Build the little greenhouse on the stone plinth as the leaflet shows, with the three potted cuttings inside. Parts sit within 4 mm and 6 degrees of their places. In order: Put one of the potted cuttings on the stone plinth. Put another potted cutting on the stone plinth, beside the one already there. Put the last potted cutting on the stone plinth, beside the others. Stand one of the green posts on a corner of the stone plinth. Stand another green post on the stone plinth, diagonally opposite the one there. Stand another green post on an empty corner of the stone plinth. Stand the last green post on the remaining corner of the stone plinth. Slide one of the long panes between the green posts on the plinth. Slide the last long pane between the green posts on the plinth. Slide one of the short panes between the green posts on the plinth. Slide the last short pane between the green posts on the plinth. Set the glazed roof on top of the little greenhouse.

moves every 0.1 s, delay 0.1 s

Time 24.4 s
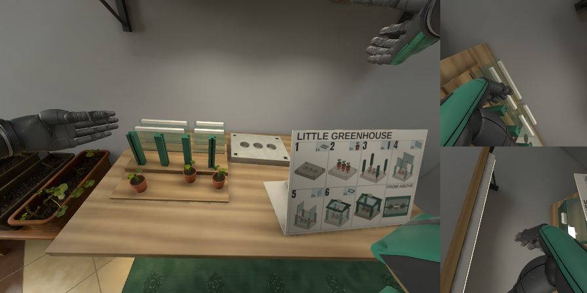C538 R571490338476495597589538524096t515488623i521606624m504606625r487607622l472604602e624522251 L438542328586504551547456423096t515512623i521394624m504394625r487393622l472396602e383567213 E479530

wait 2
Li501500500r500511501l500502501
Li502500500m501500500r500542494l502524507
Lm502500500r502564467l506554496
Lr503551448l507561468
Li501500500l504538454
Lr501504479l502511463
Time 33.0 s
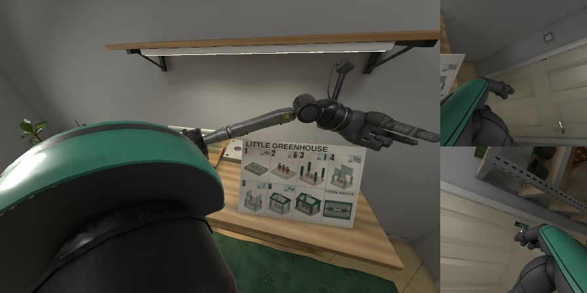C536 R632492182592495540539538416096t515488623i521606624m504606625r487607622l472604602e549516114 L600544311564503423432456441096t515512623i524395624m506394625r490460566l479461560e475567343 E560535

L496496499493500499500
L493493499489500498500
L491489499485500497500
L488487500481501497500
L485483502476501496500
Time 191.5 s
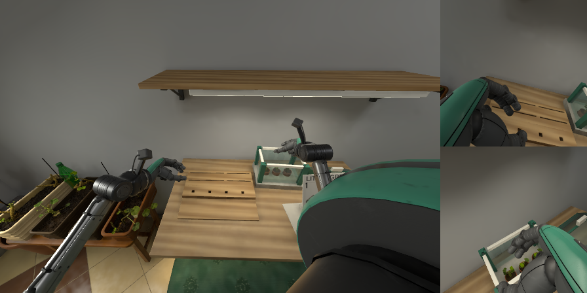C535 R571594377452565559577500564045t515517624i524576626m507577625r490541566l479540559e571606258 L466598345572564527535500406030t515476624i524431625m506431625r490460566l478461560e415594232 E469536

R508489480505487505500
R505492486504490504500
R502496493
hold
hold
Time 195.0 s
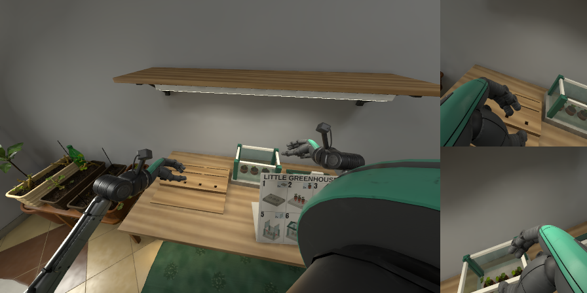C535 R572591371440559555568500574045t515517624i524576626m507577625r490540566l479539560e575604252 L466598345572564527535500406030t515476624i524431625m506431625r490460566l478461560e415594232 E469536

B466462517
B466462517
B466462517
B466462517
B466463517
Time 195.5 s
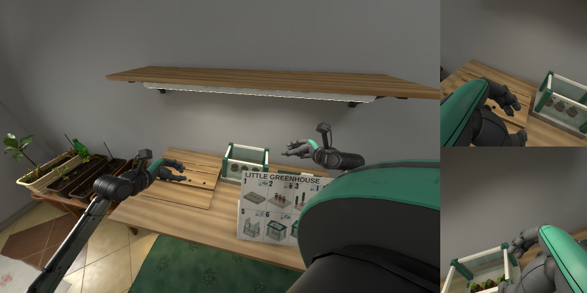C535 R572591371440559555568500574045t515517624i524576626m507577625r490540566l479539560e575604251 L466598345572564527535500406030t515476624i524431625m506431625r490460566l478461560e415594232 E469536

B467463517
B467463517
B468464516
B468465516
B469466515
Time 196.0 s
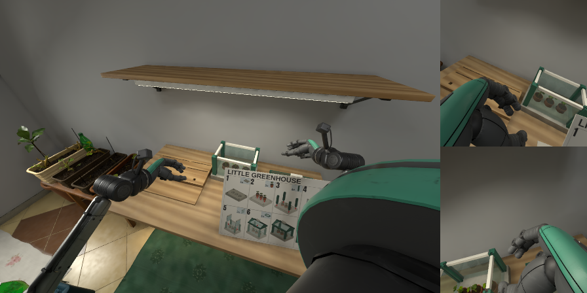C535 R572591371440559555568500574045t515517624i524576626m507577625r490540566l479539560e575604251 L466598345572564527535500406030t515476624i524431625m506431625r490460566l478461560e415594232 E469536

L499500500 B470467515
B472468514
B473470514
B474471513
B475473513
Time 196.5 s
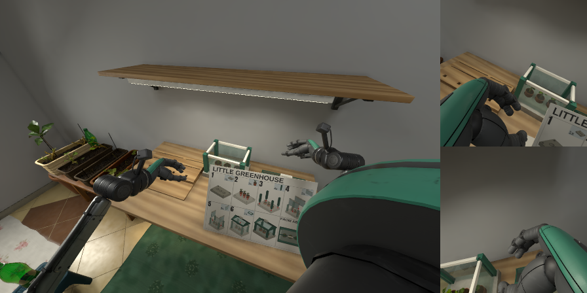C535 R572591371440559555568500574045t515517624i524576626m507577625r490540566l479539560e575604251 L466598345572564527535500406030t515476624i524431625m506431625r490460566l478461560e415594232 E469536

B477475512
B479477510
B481479509
B483481509
B485483508
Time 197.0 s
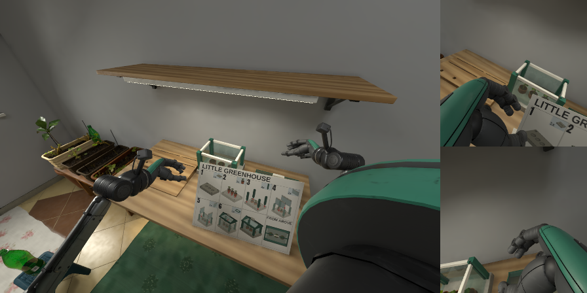C535 R572591371440559555568500574045t515517624i524576626m507577625r490540566l479539560e575604251 L466598345572564527535500406030t515476624i524431625m506431625r490460566l478461560e415594232 E469536

B487485507
B488487506
B490490504
B493493503
B496495502
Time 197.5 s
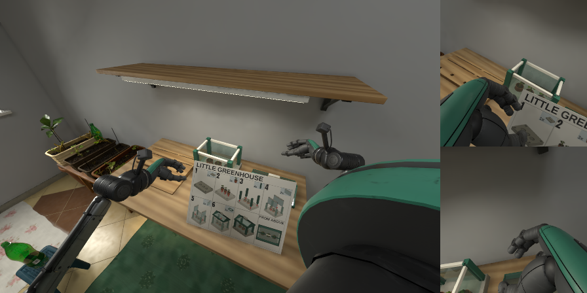C535 R572591371440559555568500574045t515517624i524576626m507577625r490540566l479539560e575604251 L466598345572564527535500406030t515476624i524431625m506431625r490460566l478461560e415594232 E469536

B498497502
hold
hold
hold
hold
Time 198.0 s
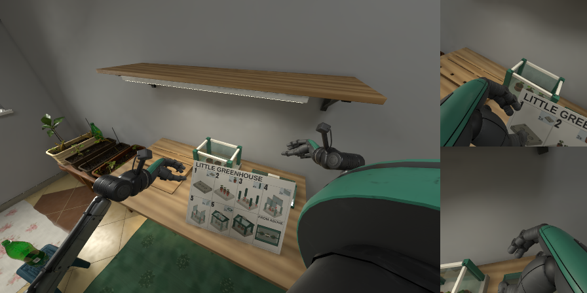C535 R573591371440559555568500574045t515517624i524576626m507577625r490540566l479539560e575604251 L466598345572564527535500406030t515476624i524431625m506431625r490460566l478461560e415594232 E469536

hold
hold
hold
hold
R503510503500498499500
R506523507499496499500
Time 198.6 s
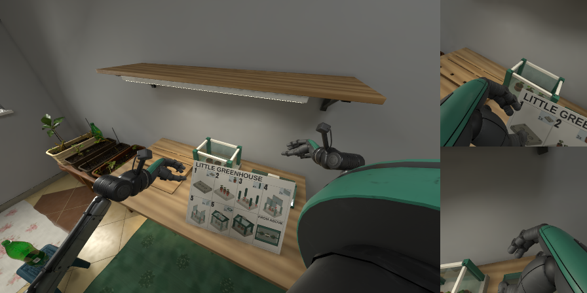C535 R573591371440559555567500574045t515517624i524576626m507577625r490540566l479539560e576603251 L466598345572564527535500406030t515476624i524431625m506431625r490460566l478461560e415594232 E469536

R510535511498493498500
R512542514498491497500
R513547515498491497500
R513548516498491497500
R513548516498491496500
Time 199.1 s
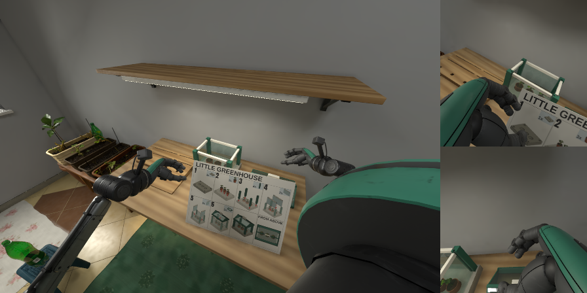C535 R578612377436563543556500583045t515517624i524576626m507577625r490540566l479539560e581601255 L466598345572564527535500406030t515476624i524431625m506431625r490460566l478461560e415594232 E469536

R513547515498491496500
R511546514499492497500
R508543514499493497500
R501535510499495498500
R496523507
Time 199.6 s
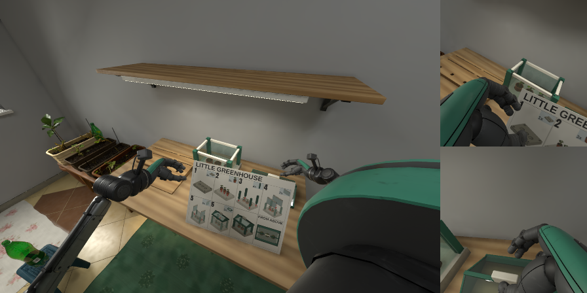C535 R583636384433568531542500591045t515517624i524576626m507577625r490540566l479539560e584599266 L466598345572564527535500406030t515476624i524431625m506431625r490460566l478461560e415594232 E469536

R496512503
hold
hold
hold
R496506502t500503500i500497500m500497500
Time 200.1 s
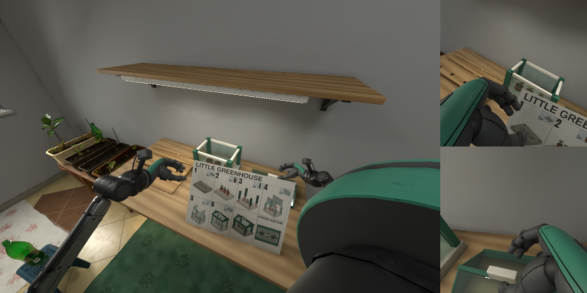C535 R582641386433568531542500591045t515517624i524576626m507577625r490540566l479539560e583600268 L466598345572564527535500406030t515476624i524431625m506431625r490460566l478461560e415594232 E469536

R492513505499500499500t500505500i500495500m500495500
R490518506
R489518506t500504500m500498500r500500499l500500499
R490516505t500501500m500499500r500499500l500500501
R492512504t500502500i500498500m500498500r500500499l500500499
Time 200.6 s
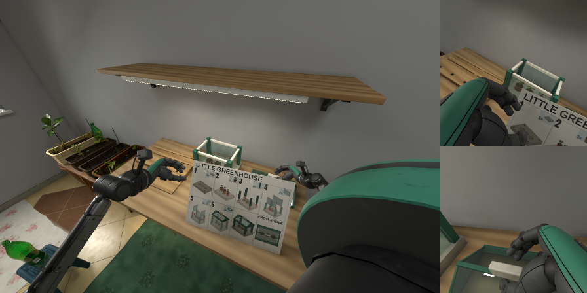C535 R578648388434569530542501591035t515522624i523572626m507572625r490540566l479539559e579601271 L466598345572564527535500406030t515476624i524431625m506431625r490460566l478461560e415594232 E469536

R496507501t500499500i500499500m500499500r500500501l500500501
R499502500t500499500i501500500
Rt500499500i500501500
hold
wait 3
R500499500
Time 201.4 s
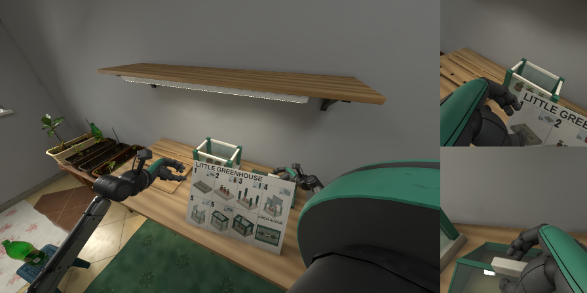C535 R576651389434569530542500591035t515522624i524571626m507571625r490540566l479539560e578601272 L466598345572564527535500406030t515476624i524431625m506431625r490460566l478461560e415594232 E469536

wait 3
Rt500505500i500495500m500495500
hold
Rt500505500i500494500m500495500
Rt500504500i500494500m500495500
Rt500504500i500494500m500495500
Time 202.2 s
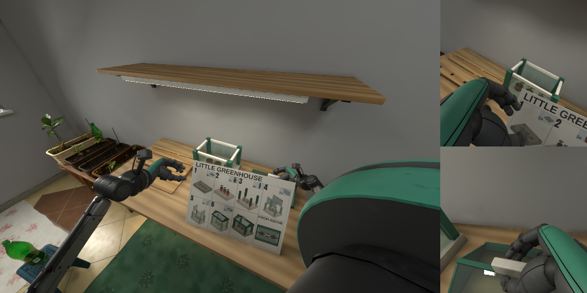C535 R576651389434569530542500591023t515527624i524565626m507565625r490540566l479539560e578601272 L466598345572564527535500406030t515476624i524431625m506431625r490460566l478461560e415594232 E469536

Rt500504500i500494500m500495500
Rt500504500i500494500m500495500
Rt500504500i500494500m500495500
Rt499500500i500499500m500495500
R500500500t500506498i499496498m499498498r500500499l500500499
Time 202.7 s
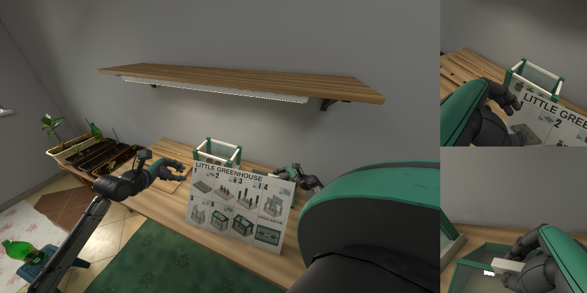C535 R576651389434569530542500591014t515530625i524559626m507558626r490540566l479539560e578601272 L466598345572564527535500406030t515476624i524431625m506431625r490460566l478461560e415594232 E469536

Rt501513496i499494497m499496497r500500497l501500497
Rt502518494i499492497m499495497
R500495500r500500497
R500486500i498492497m500494497r500500497l501500497
R500475500m500493497r500500497
R500466500r500500497
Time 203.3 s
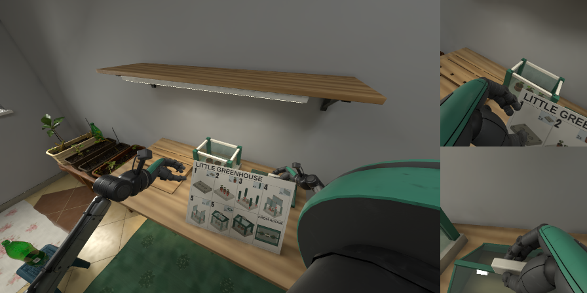C535 R576647389434569530542501591011t514533624i524558625m506559625r490540562l479539556e579601270 L466598345572564527535500406030t515476624i524431625m506431625r490460566l478461560e415594231 E469536

R500458499r500500497l500500498
R500449500
R500444500r500501497l500500498
R500443500500501500500
R497444501
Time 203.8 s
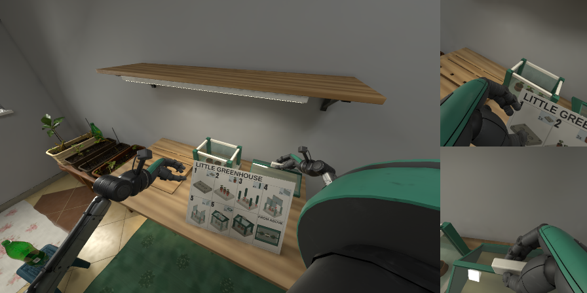C535 R576623389434569530542500591011t514532624i523558625m507559625r491540558l479539553e586597268 L466598345572564527535500406030t515476624i524431625m506431625r490460566l478461560e415594232 E469536

R492444503r499501499l500501499
R482450508
R469460514500501501500
R458473519r500501499l500501499
R452485522
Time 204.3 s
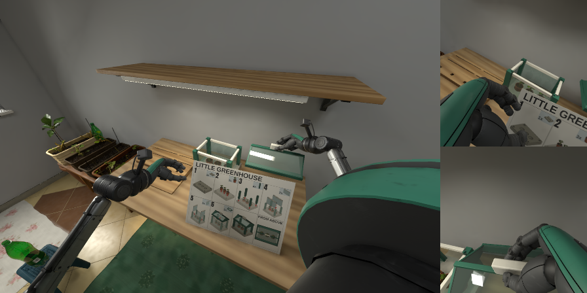C535 R567599394435569532544501590011t514532624i523558625m507559625r490541557l479540552e587594277 L466598345572564527535500406030t515476624i524431625m506431625r490460566l478461560e415594232 E469536

R450494523
R450499523501501500500
R450500522
R449500522
R449500523
